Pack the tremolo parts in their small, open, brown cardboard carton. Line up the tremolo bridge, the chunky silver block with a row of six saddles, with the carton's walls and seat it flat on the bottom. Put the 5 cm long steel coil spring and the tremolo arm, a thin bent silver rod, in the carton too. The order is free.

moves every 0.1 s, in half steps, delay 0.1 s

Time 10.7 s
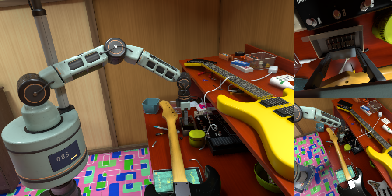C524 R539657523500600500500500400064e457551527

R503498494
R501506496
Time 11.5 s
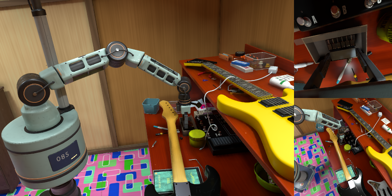C524 R540665523500600500500500400064e458557526

hold
hold
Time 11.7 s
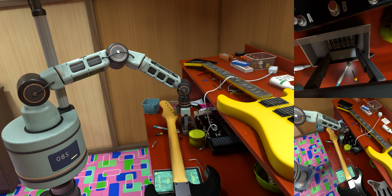C524 R539667523500600500500500400064e459558526

hold
R498498500500500498510
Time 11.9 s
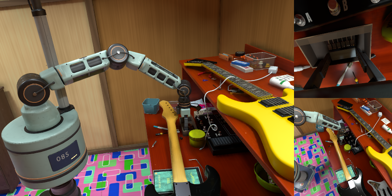C524 R539667523500600500500500400064e459558526

R498500500500500500500
hold
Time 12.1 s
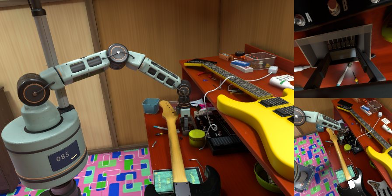C524 R539667523500600500500500400065e459558526

hold
R500500500
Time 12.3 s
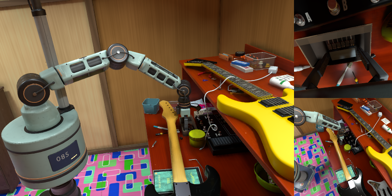C524 R539668523500600500500500400074e459558526

R500488500
R500472500
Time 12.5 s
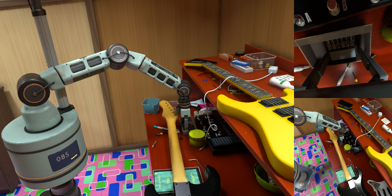C524 R539668523500600500500500400074e459558526

R500458498500500498500
R501454496501498496500
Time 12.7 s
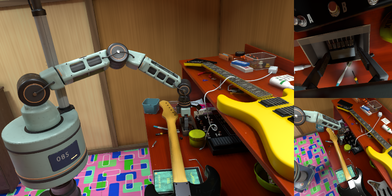C524 R540664522500600500500500400074e458556526

R502454488503492494500
R504456476506486489493
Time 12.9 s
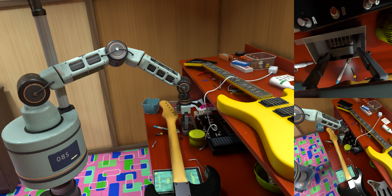C524 R540662522501600500500500400074e458554526

R506452462507478483500
R505448444510472477482
